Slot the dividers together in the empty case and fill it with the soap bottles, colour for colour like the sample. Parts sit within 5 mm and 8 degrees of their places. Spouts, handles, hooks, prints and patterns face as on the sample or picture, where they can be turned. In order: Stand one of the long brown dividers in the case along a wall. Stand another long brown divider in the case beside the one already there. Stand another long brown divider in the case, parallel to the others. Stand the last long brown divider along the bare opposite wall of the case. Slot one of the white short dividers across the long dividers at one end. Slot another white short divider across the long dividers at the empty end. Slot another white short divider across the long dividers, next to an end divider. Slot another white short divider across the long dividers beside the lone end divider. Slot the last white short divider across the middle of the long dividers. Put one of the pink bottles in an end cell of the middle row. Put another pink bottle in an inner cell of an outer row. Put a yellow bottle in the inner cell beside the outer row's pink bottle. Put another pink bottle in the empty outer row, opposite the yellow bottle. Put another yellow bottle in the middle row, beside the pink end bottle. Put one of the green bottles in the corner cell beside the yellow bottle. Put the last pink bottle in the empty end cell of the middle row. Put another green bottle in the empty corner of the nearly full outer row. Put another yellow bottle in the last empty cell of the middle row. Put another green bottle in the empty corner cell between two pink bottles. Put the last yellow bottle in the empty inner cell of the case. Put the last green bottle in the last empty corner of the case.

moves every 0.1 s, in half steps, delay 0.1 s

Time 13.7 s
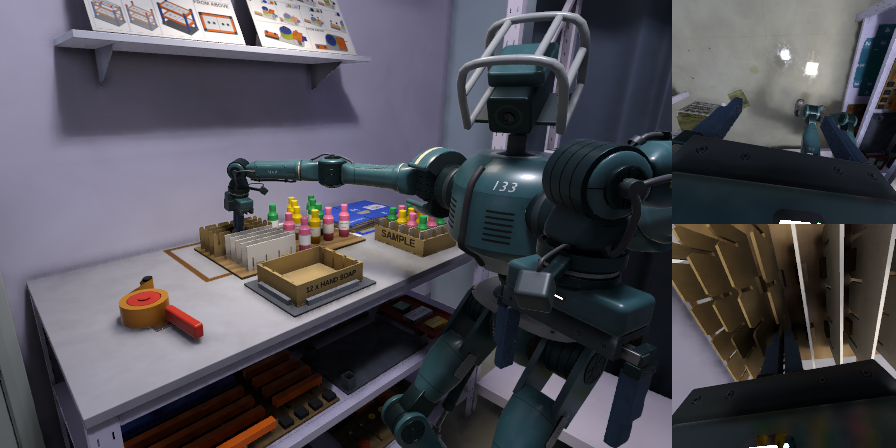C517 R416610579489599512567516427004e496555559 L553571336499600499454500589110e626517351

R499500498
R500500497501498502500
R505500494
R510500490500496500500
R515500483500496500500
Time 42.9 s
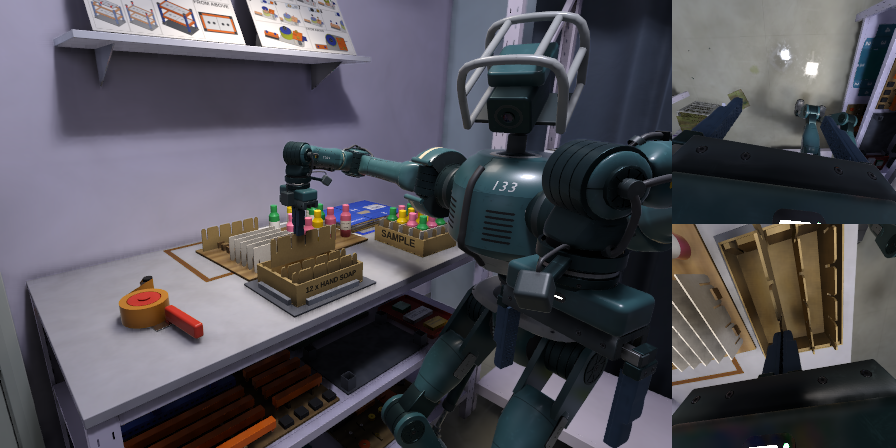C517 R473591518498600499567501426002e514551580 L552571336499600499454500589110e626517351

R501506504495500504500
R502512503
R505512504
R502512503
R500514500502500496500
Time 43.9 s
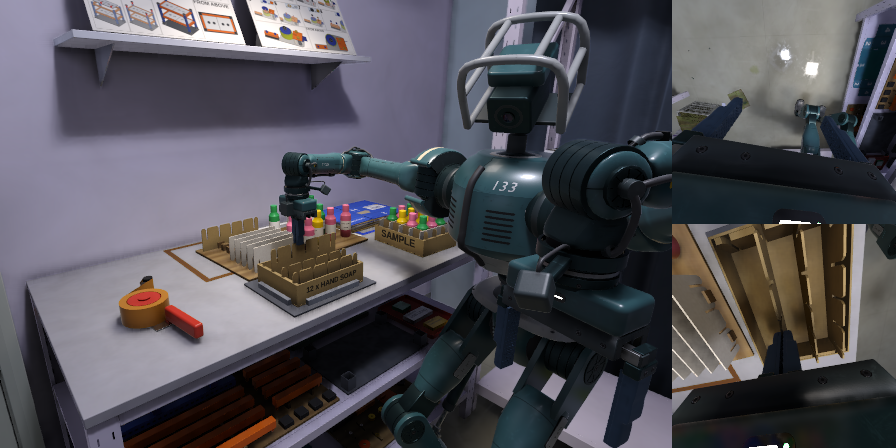C517 R473599518500600500567500426002e514552580 L552571336499600499454500589110e626517351

R499532498
R500530500
R500526500
R500518500
hold
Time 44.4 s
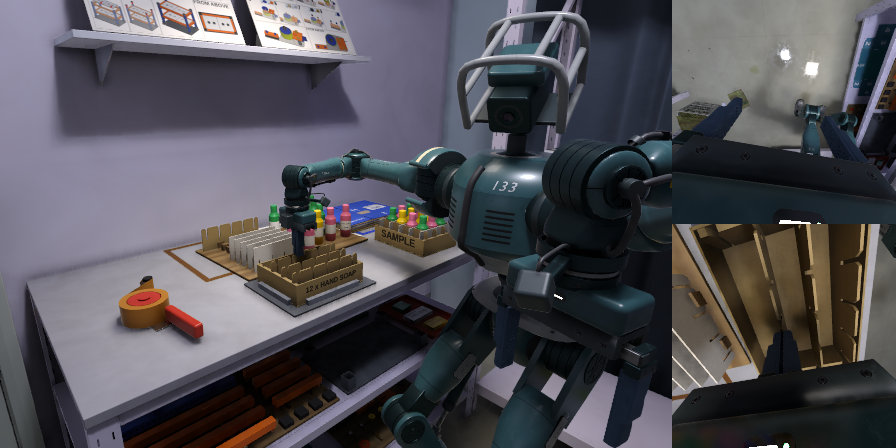C517 R473607518500600500567500426002e514553580 L553571336499600499454500589110e626517351

hold
hold
R500504500
R500506500
R500500500
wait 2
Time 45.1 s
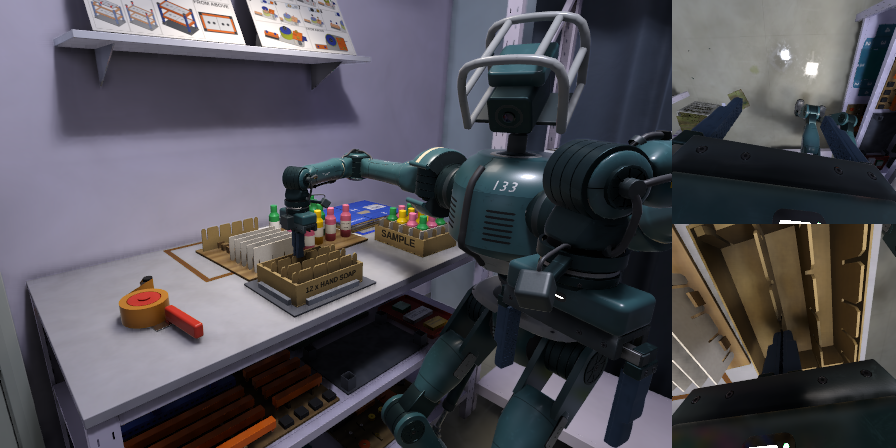C517 R473608518500600500567500426002e514553581 L553571336499600499454500589110e626517351

hold
hold
hold
R500500500500500500511
hold
hold
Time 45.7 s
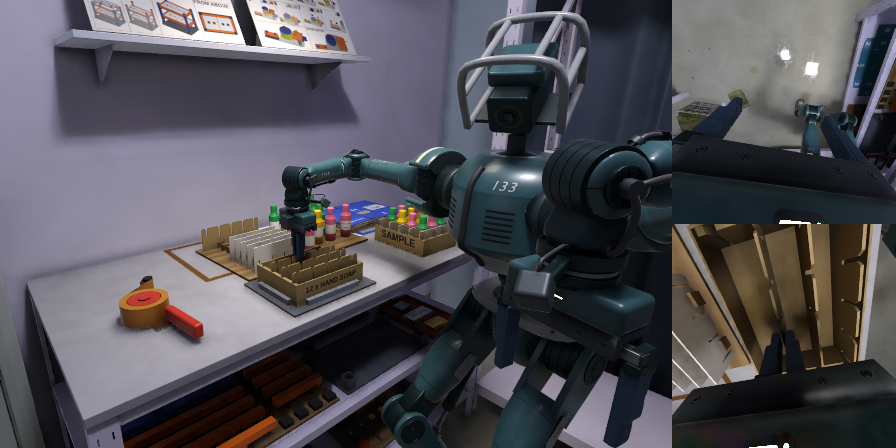C517 R472608517500600500567500426011e514553581 L553571336499600499454500589110e626517351

hold
hold
hold
hold
hold
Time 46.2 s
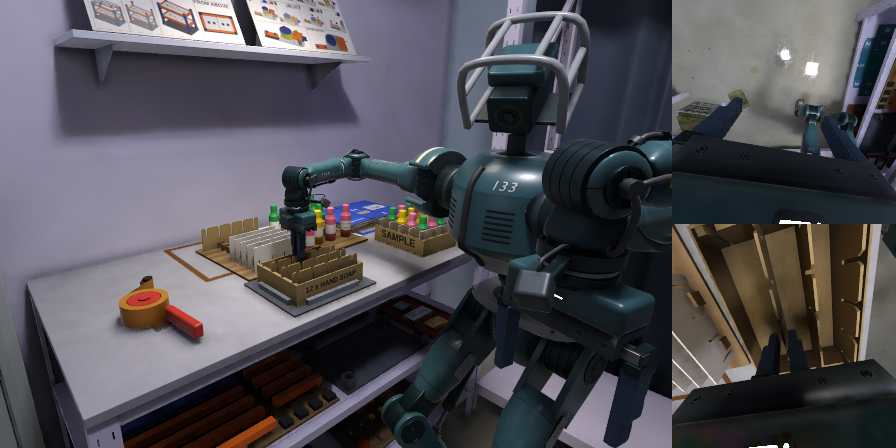C517 R472608518500600500567500426013e514553581 L553571336499600499454500589110e626517351

R498486501
R496470505502500499504
R480462520504500502500
R462464539506500505500
R445470560509498508500
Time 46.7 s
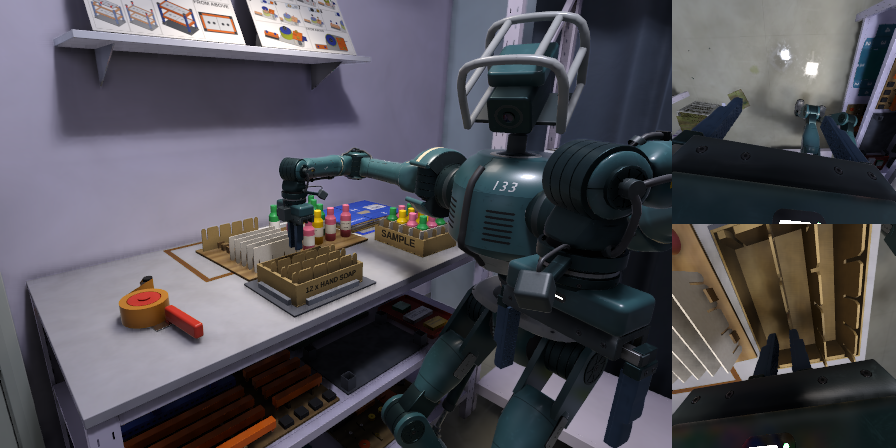C517 R469601521499600502567502426017e514553580 L553571336499600499454500589110e626517351

R435476573511498511500
R429482578513498513500
R427488579514498512500
R427490576513498510500
R427492576513498513500
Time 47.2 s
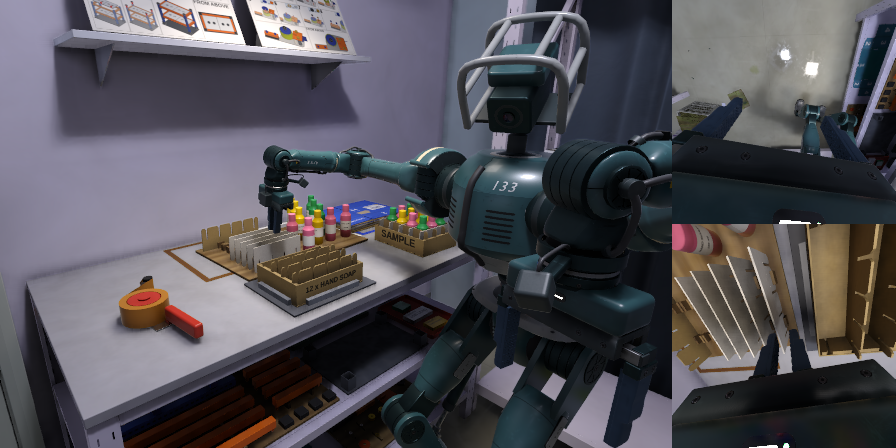C517 R451596541489599513568517428017e515552581 L553571336499600499454500589110e626517351

R426494577513498513500
R426496577513498513500
R426498577513498513500
R426500577513498513500e483492485 Le500500500
R426500577514498515500
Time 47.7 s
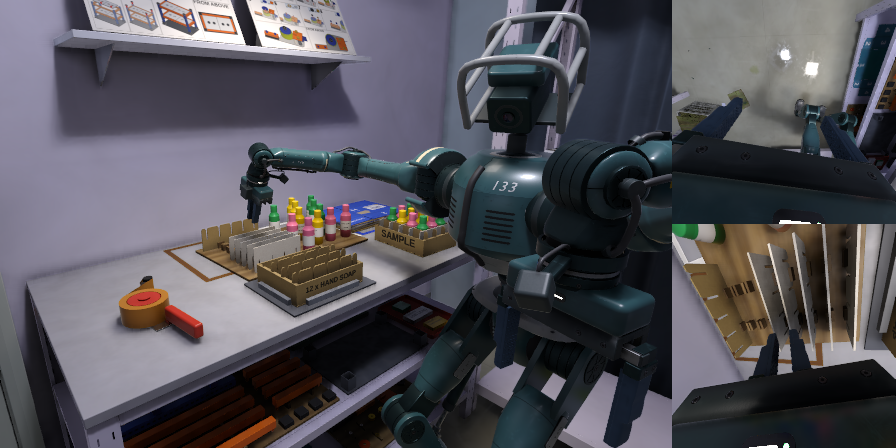C517 R430594562478595524566532432017e512552579 L553571336499600499454500589110e626517351

R423500577514498515500
R426506577513498513500
R426508575513498513500
R429510572513498513500
R436514562511498511500
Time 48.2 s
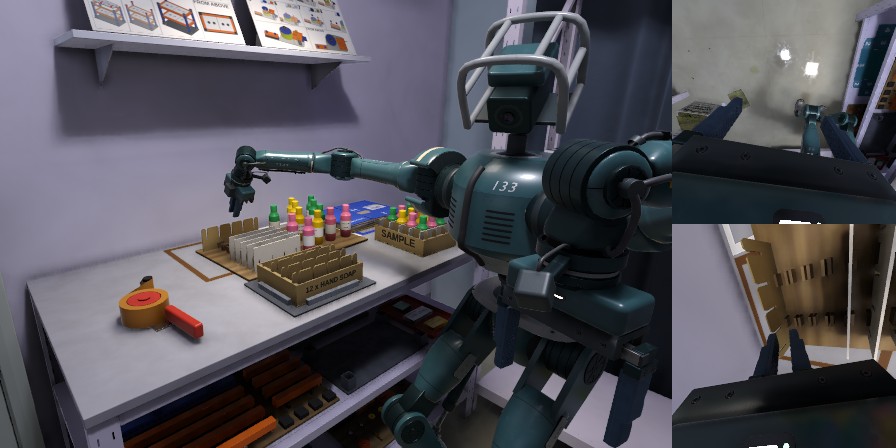C517 R410595584467588534562547438017e504552571 L553571336499600499454500589110e626517351

R454516545509498511500
R471516528
R484510512502500503500
hold
R499500498
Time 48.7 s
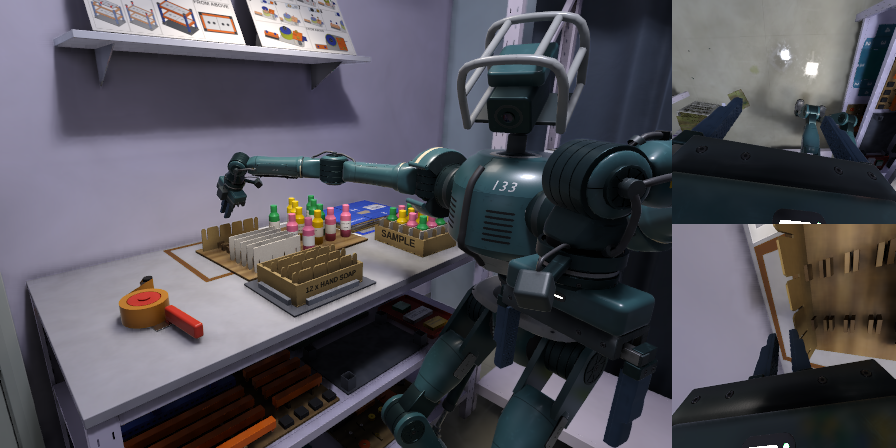C517 R401599593462584538560554441017e497553561 L552571336499600499454500589110e626517351

hold
hold
R498514501501500502500
R498526501
R498534501501500502500
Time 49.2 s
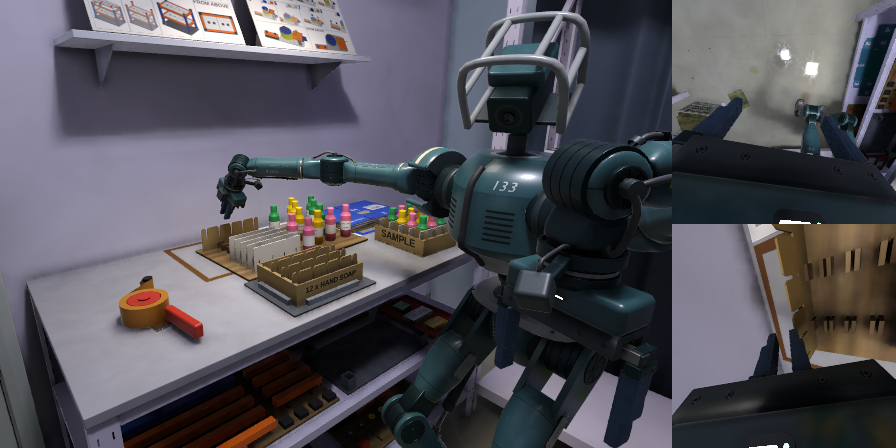C517 R401600593461584539560555441017e497554561 L553571336499600499454500589110e626517351

R498536501
R501534502
R500526500
R499516498
hold
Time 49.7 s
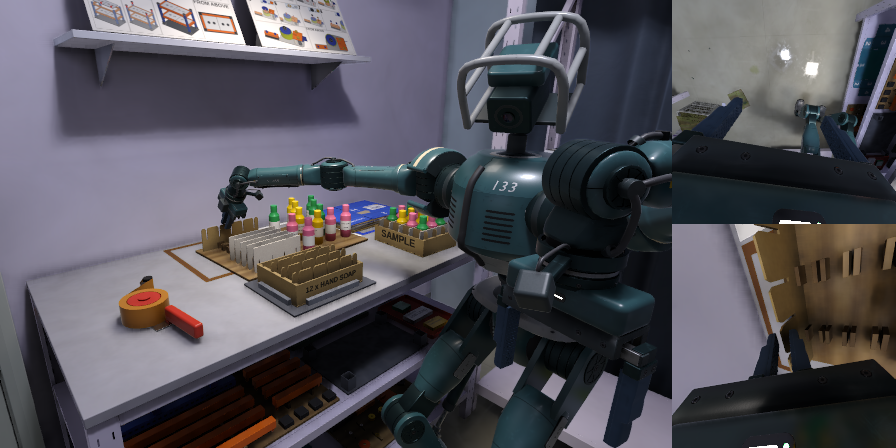C517 R401609593461583539559555442017e497557561 L553571336499600499454500589110e626517351

R500500500
R501498502500500500490
hold
hold
R498500501500500500497
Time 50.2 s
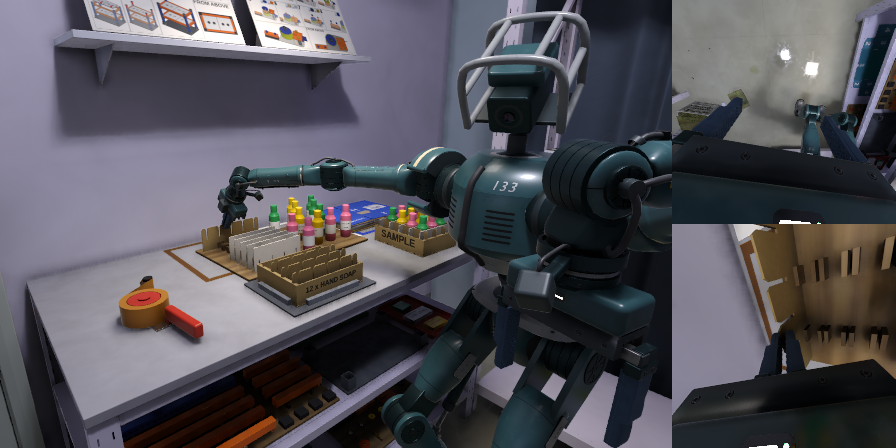C517 R401609593461583539560555442007e497558561 L553571336499600499454500589110e626517351

hold
R498502501
R498502501503500500505
hold
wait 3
R498486501
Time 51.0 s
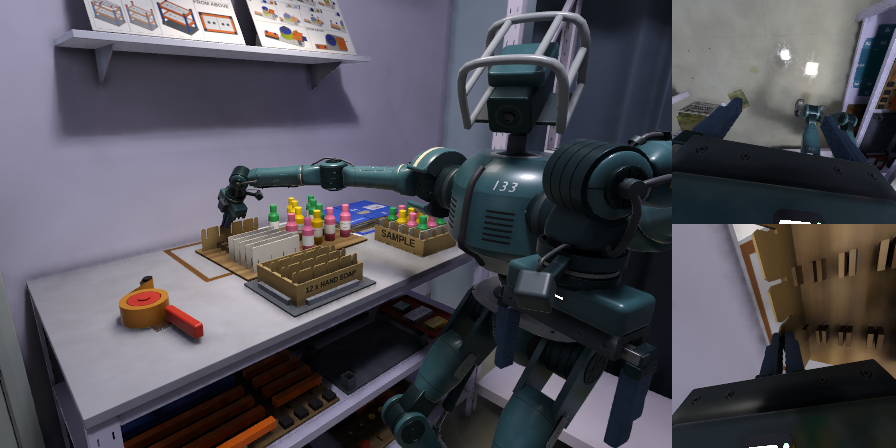C517 R401609593461584538560555441006e497557561 L553571336499600499454500589110e626517351

R498464501
R503434498
R510412490500500503490
R526418472495500496500
R545432453491500492500
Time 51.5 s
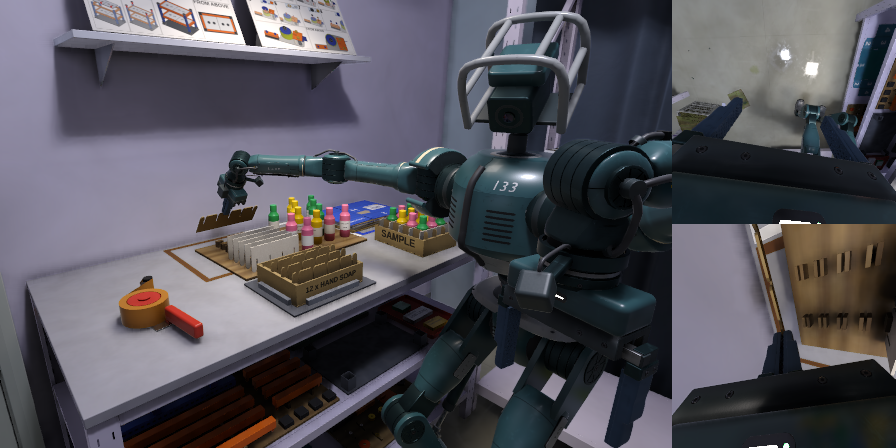C517 R403594591462584538560554441002e498553563 L553571336499600499454500589110e626516351

R558448438490502490500
R567460430487502487500
R571472425486502485500
R574482423485502484500
R576488421485502484500
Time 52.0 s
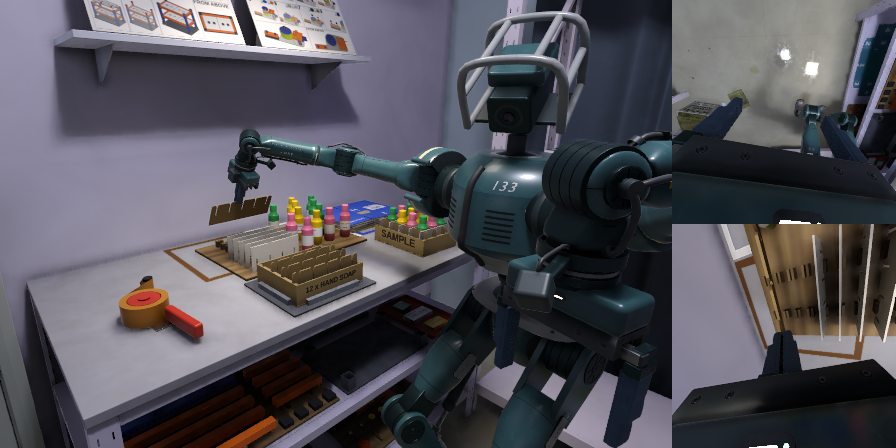C517 R420583573471591529564541435002e507549573 L552571336500600499454500589110e626517351

R574492420485502484500
R576498419485502484500
R576502419483502485500
R576506421483502485500e513498510
R576510419483502485500e513496510
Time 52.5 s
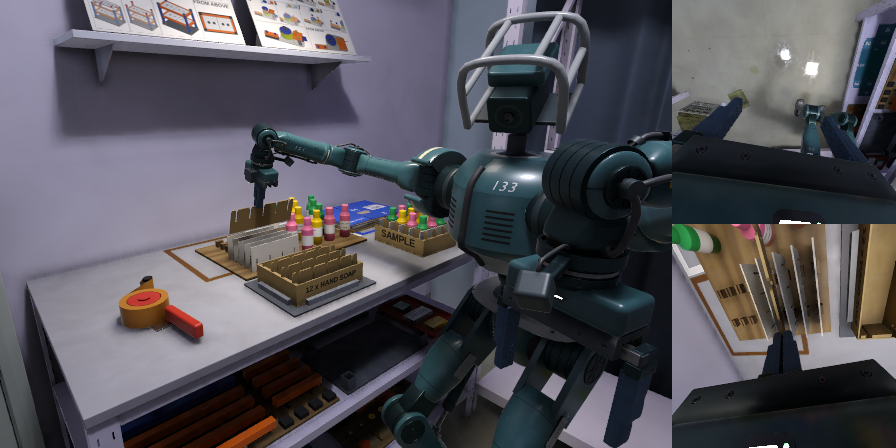C517 R441581552484597516567523429002e512550578 L553571336500600499454500589110e626517351

R574516420485502484500
R573520421485502484500
R567526426485502487500
R560532434486502488500
R541534455491502492500
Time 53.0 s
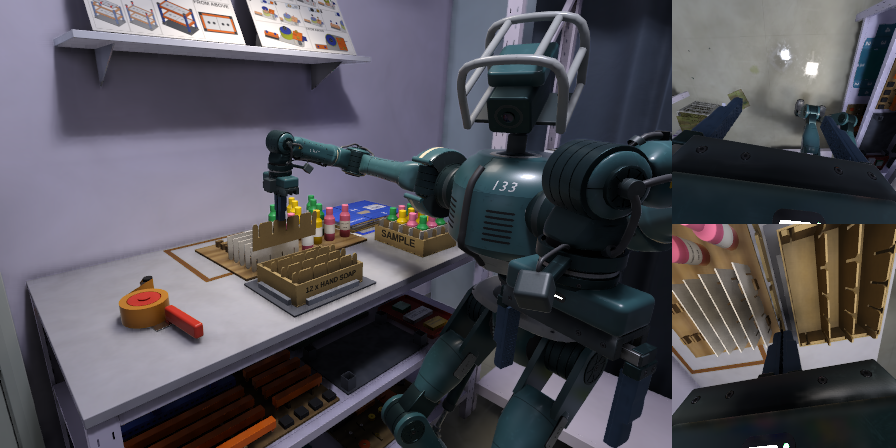C517 R460586531497600503567505426002e514550580 L553571336499600499454500589110e626516351

R522530476495500494500
R510518490498500497500
hold
hold
hold
R500496503491500502500
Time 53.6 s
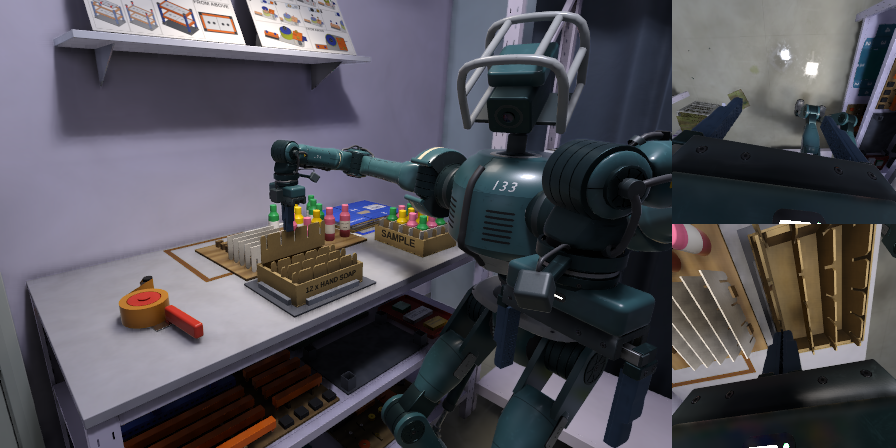C517 R465592526500600500567500426002e515551581 L553571336499600499454500589110e626517351

R502492506485500504500
R504500505488500504500
R502510503494500502500
R504512502
R504510502
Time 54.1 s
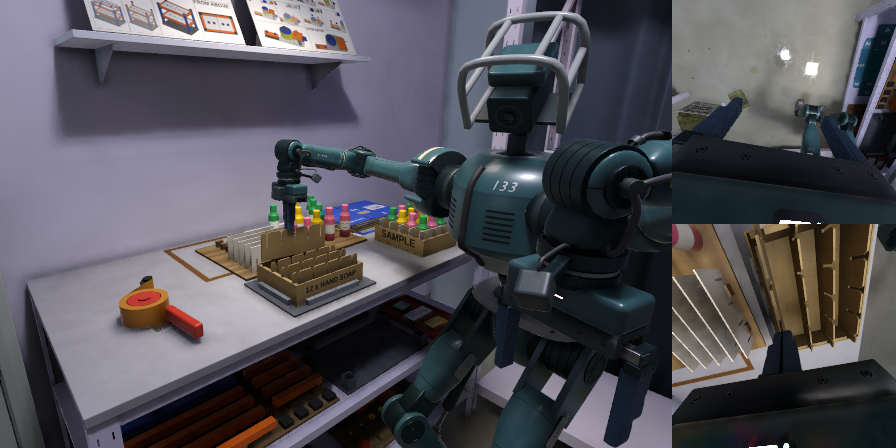C517 R465592527498600492567495426002e519552584 L553571336499600499454500589110e626517351

R501512502503500498500
R497516500504500495500
R495522496505500494500
R496526495506500495500
R498528497
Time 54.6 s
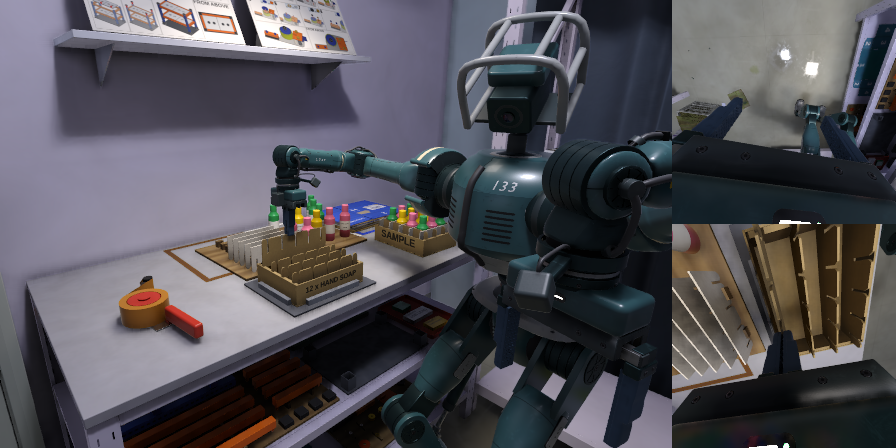C517 R465596527501600494567495426002e517552583 L552571336499600499454500589110e626517351

R499530498502500499500
R499532498
R499532498
R500528500
R500522500
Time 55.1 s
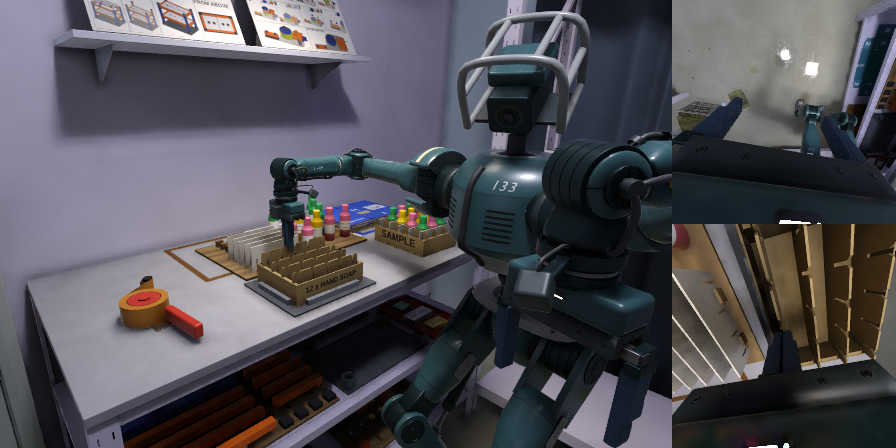C517 R465604527503600496567496426002e516553582 L553571336499600499454500589110e626517351

R500512500
hold
hold
R500502500499500498511
hold
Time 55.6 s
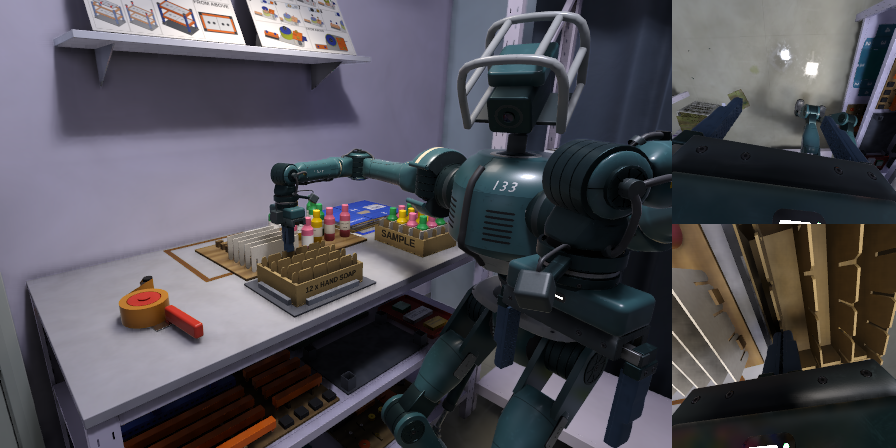C517 R465607527502600496567496426002e517554582 L553571336499600499454500589110e626516351

hold
hold
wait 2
R500486500
R497472502
R489466519501500502500
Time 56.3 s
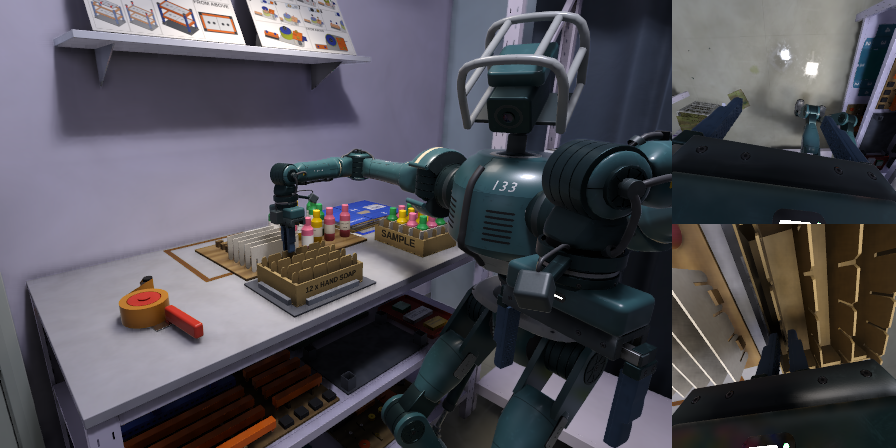C517 R465606527503600496567495426013e517554582 L552571336499600499454500589110e626517351

R478466540503498500500
R466472561504496502500
R460484576504496502500
R460498576504496502500
R464508568
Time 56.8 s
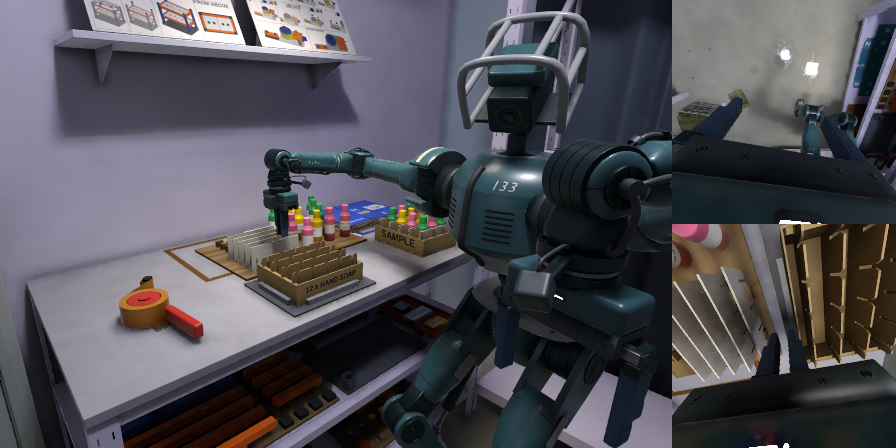C517 R458599539502600498569498427013e518553583 L553571336499600499454500589110e626517351

R474516545502498503500
R486520524
R495514509
hold
R500500500
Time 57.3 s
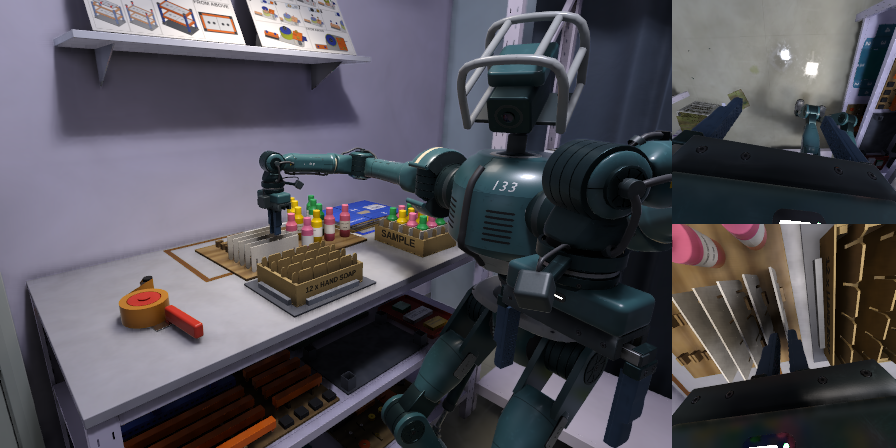C517 R452602550500600500570500428013e519553584 L553571336499600499454500589110e626517351

hold
R500502500
R500514497
R501526494
R502536496
R502540496501500502500
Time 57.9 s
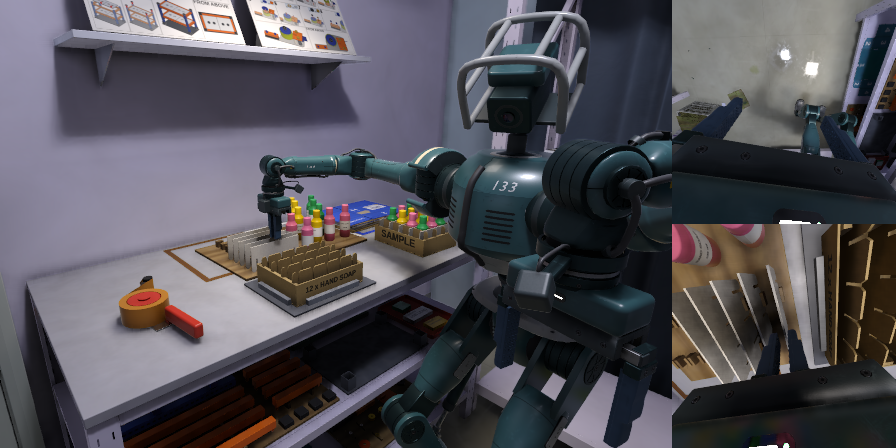C517 R452606550500600500570500428013e519554584 L553571336499600499454500589110e626517351

R502536499
R500528500
R500514500
R500504500
hold
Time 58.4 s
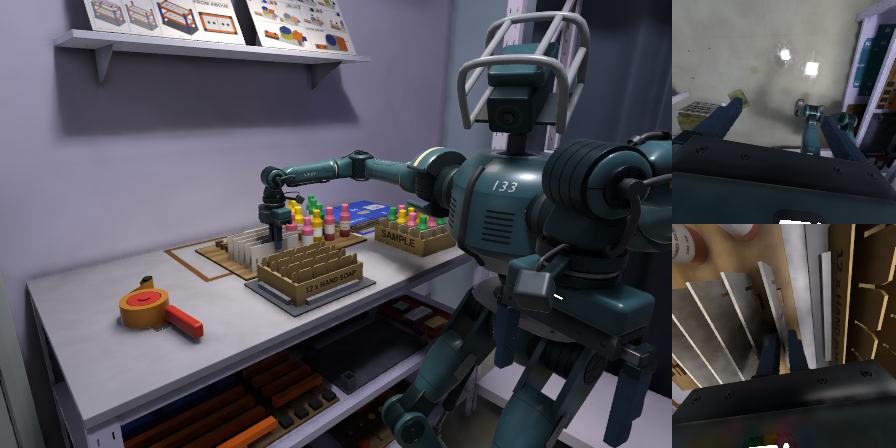C517 R452613549499600501570501428013e519555584 L552571336499600499454500589110e626517351

R500500500500500500487
hold
hold
hold
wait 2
R500482500
